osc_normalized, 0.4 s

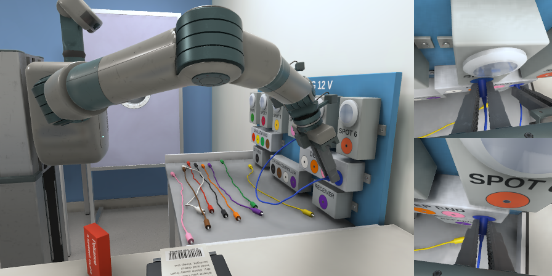R 750 -327 147, 49 7 -87, -1 -100 -9, 14. L 751 -208 242, 49 -22 -84, -1 -97 25, 14. Base. Camera 259 -982 388, 21 96 -18, 98 -21 0

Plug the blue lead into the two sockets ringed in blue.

[-0.053, -0.003, -0.014, 0.000, 0.031, 0.012, 0.54, -0.055, 0.004, -0.014, -0.004, 0.019, -0.011, 0.54, 0.010, -0.002, 0.002]
